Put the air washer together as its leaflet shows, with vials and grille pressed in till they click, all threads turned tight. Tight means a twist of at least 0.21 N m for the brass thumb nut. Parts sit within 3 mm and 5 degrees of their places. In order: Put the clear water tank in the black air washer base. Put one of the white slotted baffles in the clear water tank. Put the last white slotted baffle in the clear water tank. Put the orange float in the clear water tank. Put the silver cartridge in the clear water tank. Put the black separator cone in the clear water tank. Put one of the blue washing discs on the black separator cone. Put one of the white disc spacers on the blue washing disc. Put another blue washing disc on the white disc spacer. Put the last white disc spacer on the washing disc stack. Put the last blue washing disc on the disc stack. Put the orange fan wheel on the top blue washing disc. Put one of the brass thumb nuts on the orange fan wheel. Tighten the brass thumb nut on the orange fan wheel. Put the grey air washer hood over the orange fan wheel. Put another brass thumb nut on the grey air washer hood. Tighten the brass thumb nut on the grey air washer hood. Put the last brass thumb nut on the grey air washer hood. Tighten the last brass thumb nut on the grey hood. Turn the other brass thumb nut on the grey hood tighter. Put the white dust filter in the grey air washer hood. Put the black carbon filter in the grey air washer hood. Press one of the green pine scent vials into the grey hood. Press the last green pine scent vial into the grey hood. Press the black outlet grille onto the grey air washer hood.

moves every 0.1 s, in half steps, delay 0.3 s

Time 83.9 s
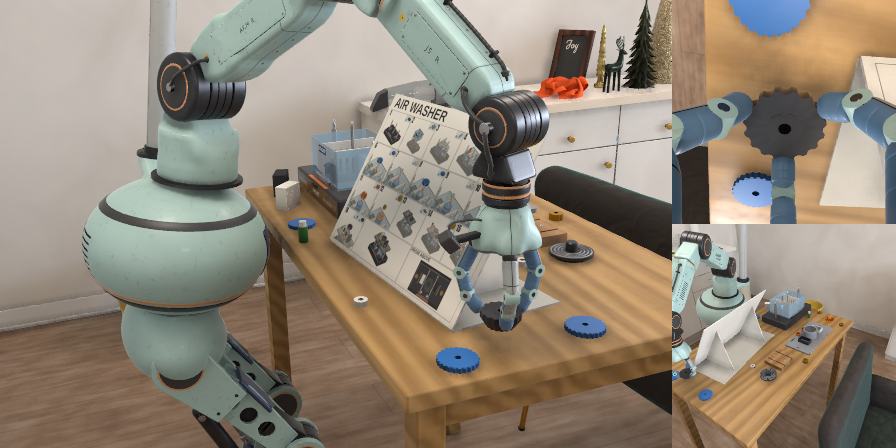C519 R551603471500600500504500600049t500468647i528517646m471516647e503495526

R500386500
R500386500501502502500
R500388500501502502500
R500388503500502500500
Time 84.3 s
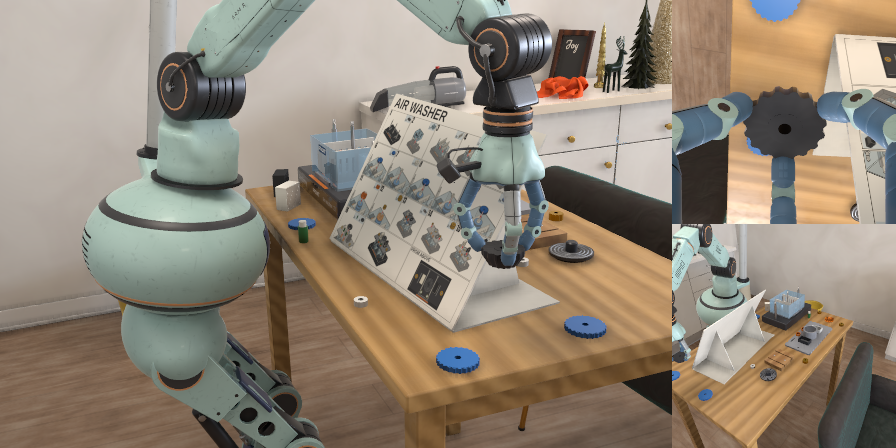C519 R551577471500600500505500600049t500468647i528517646m471516647e497483532

R497390510500502500500
R496398528501504502500
R494408549
R490424574500502500500
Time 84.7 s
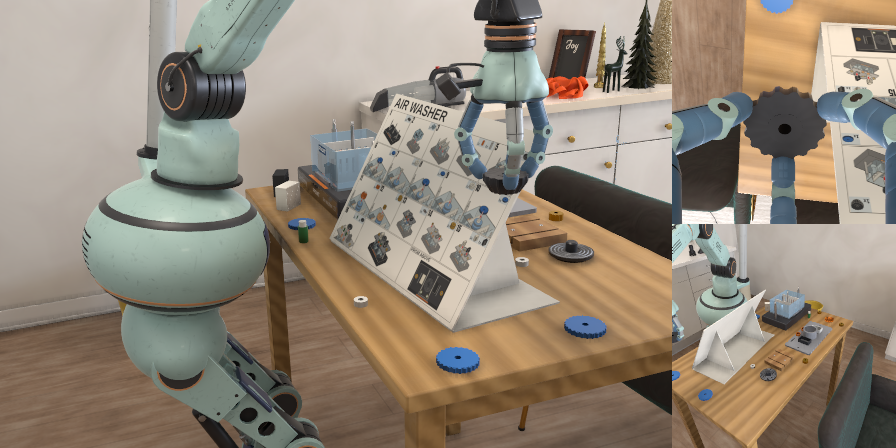C519 R551555471500600500506500600049t500468647i528517646m471516647e493478535

R486444595500502500500
R483464605501504502500
R484480609
R485494611503502500500
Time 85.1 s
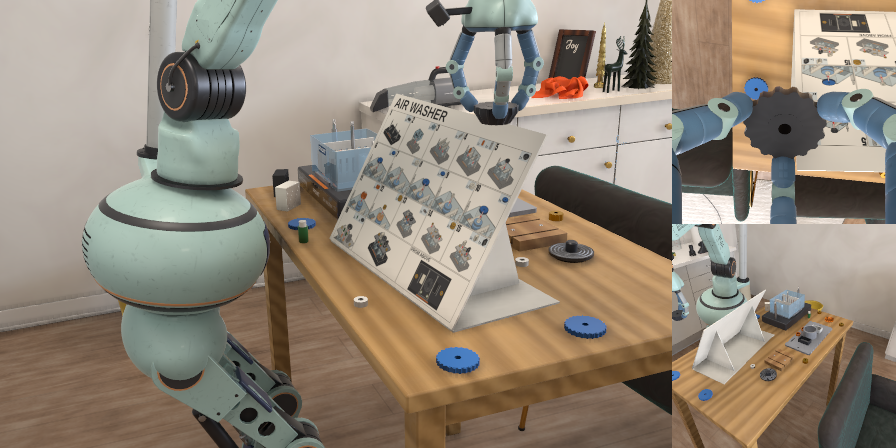C519 R549537484500600499509501600049t500468647i528517646m471516647e488470544

R487500610
R485506611501502502500
R485510611501502502500
R485510611503502500500
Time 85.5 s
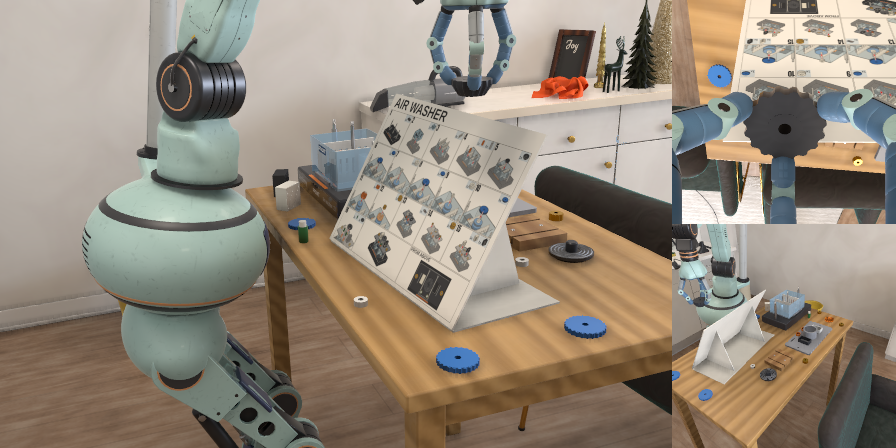C519 R546533507500600500511500599049t500468647i528517646m471516647e479459560

R485508611503502500500i493495498m509496497
R484510609
R484510609500502500500
R485510611
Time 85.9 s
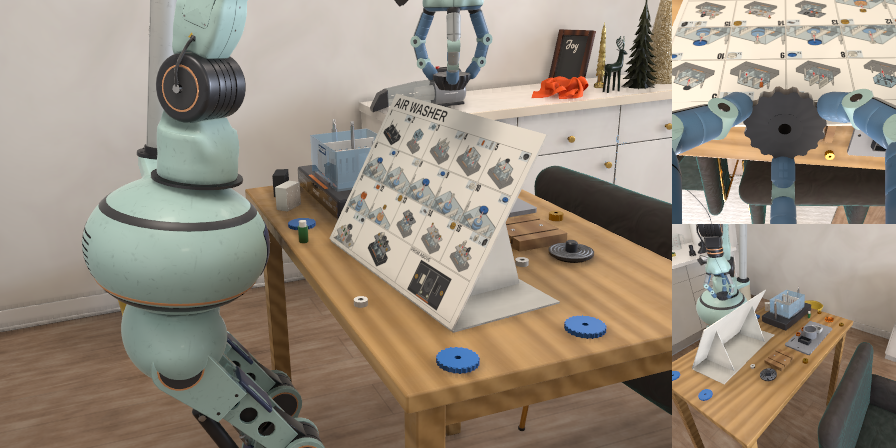C519 R543535532500600500512500599049t500468647i528517646m471516647e469454572

R485510611503502500500
R485510608503502500500
R484510609503502500500
R484510609503502500500
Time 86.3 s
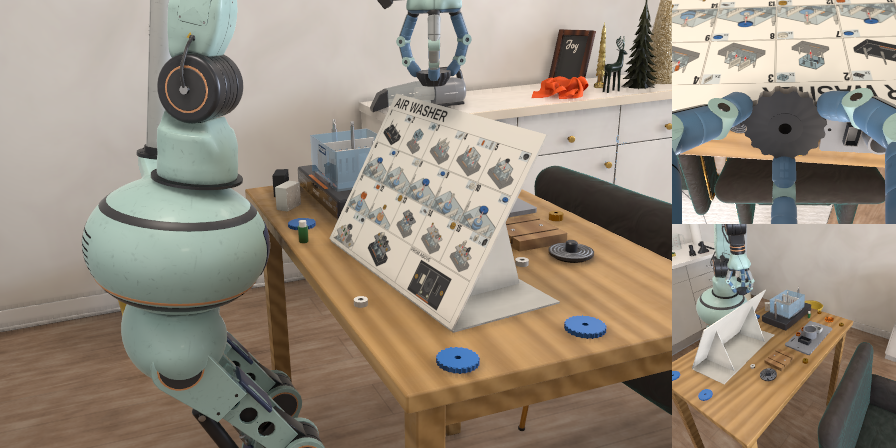C519 R539537556500600499514501599049t500468647i529516646m472516646e460451579

R482512610503502500500
R481512609503502500500
R479514610503502500500
R478514608503502500500
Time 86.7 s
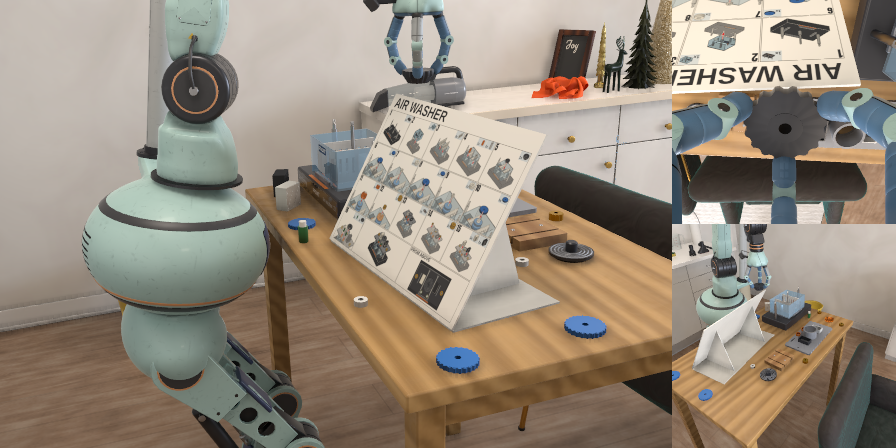C519 R536540579500600499515501599049t500468647i529516646m472516646e453450581

R475516608503502500500
R469518610503502500500
R464522606503502500500
R458526601503504500500
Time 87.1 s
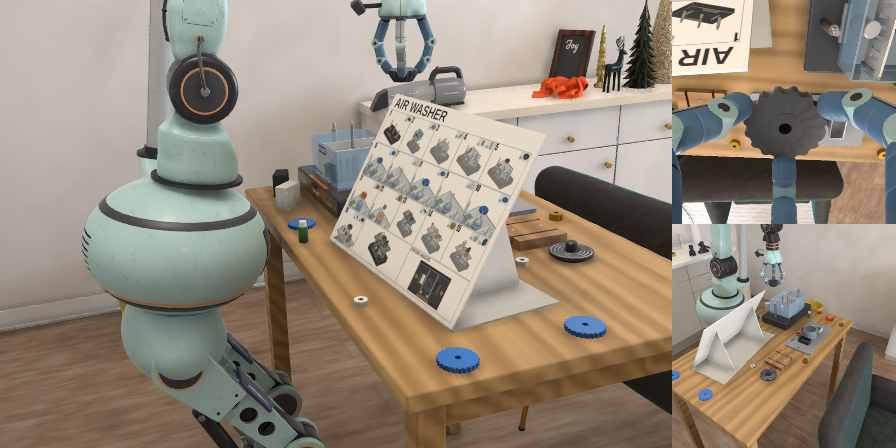C519 R531543603500600499517501599049t500468647i529516646m472516646e452450580

R450532594
R439542585
R434550572503502500500i492496498m507495498
R442560556
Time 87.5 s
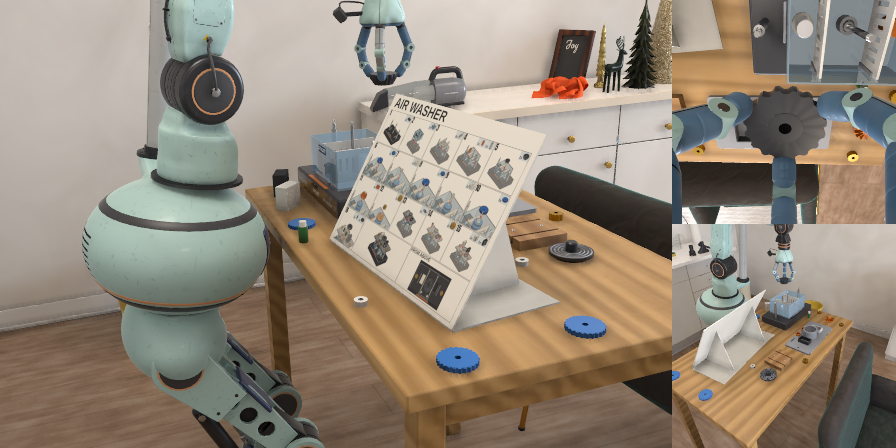C519 R523548625500600499519501598049t500468647i529516646m472516646e455451582

R457566542
R476556525
R492538509
R498520501
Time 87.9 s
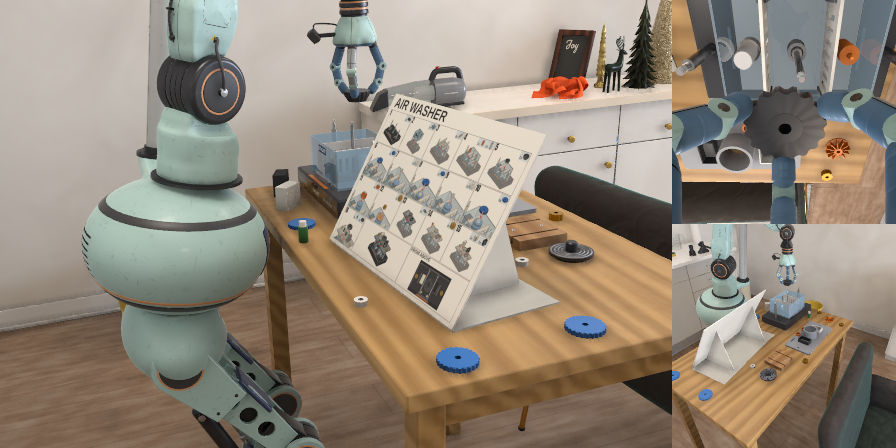C519 R509561640500600500520500598049t500468647i528517646m471516647e459452586

hold
hold
R500500500
hold
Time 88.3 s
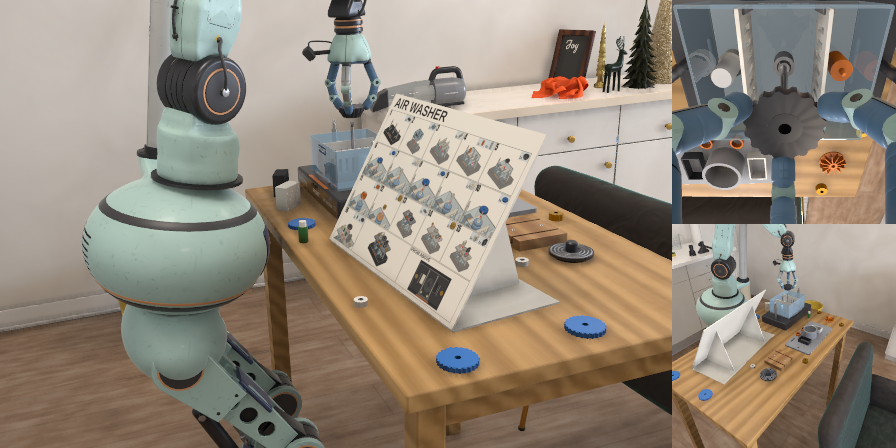C519 R508567642500600500520500598049t500468647i528517646m471516647e461452589

R500504500
R500508500
R500512500
R499512498
R499512498
R500510500
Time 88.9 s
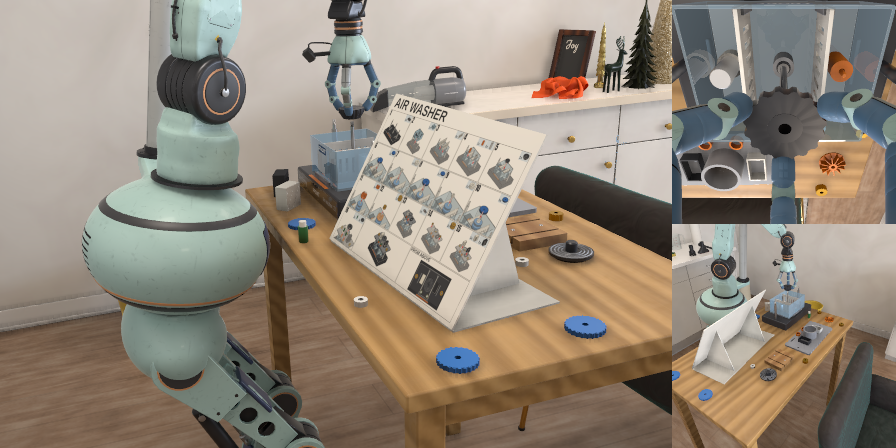C519 R508567642500600500520500598049t500468647i528517646m471516647e461453589

hold
R500502500
hold
hold
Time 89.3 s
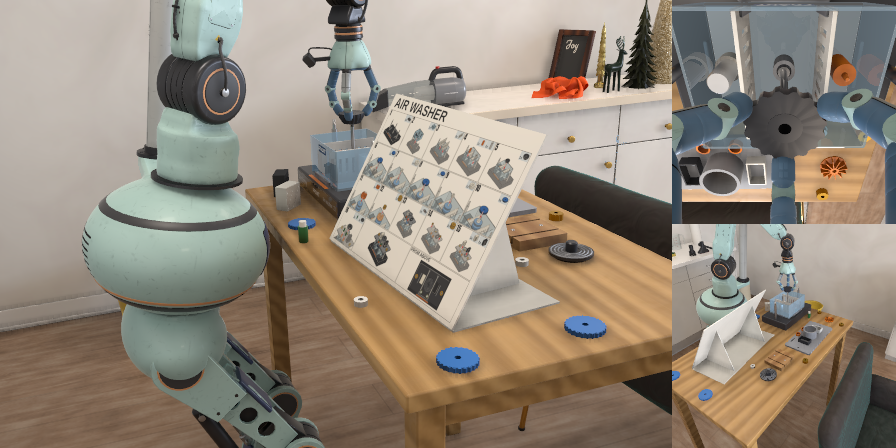C519 R507570641500600500520500598049t500468647i528517646m471516647e462453590

R500510500
R500520500
R500534500
R500546500
R500550500
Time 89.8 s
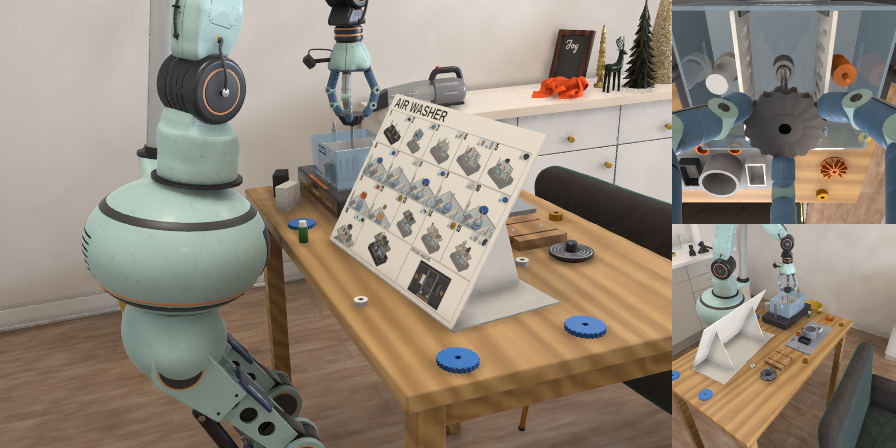C519 R507571641500600500520500598049t500468647i528517646m471516647e463453591

R500546500i494494498m509496497
R500536500
R500526500
R499512498
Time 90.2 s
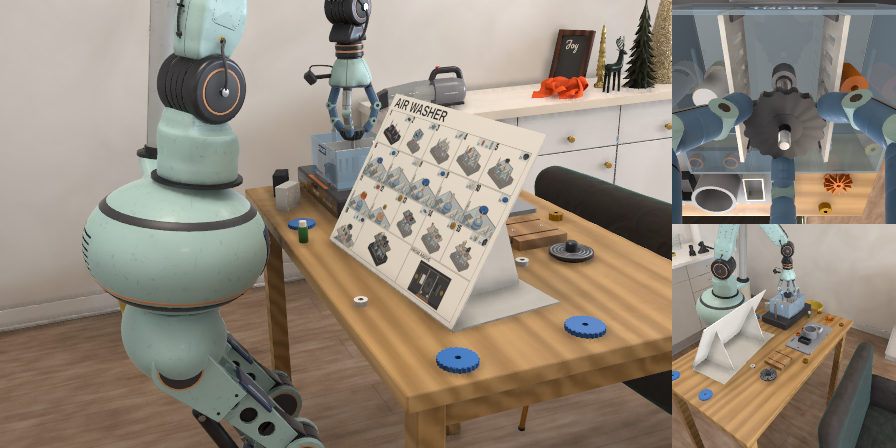C519 R507580641500600500520500598049t500469647i528517646m471516647e467455595

R499504498
Ri492496498m508495498
hold
Rt500505498i494497498m506496498
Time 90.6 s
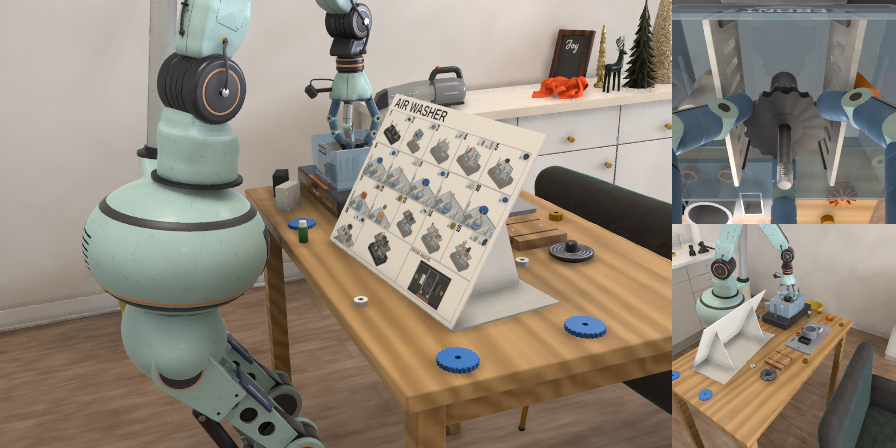C519 R508586641500600500520500598049t500468647i529516646m472516646e470457598

Rt500502499i498498499m502499499
Rt500499500i501500500m500501500
Rt500497500i503501500m498502500
Rt500495500i505502500m496503500
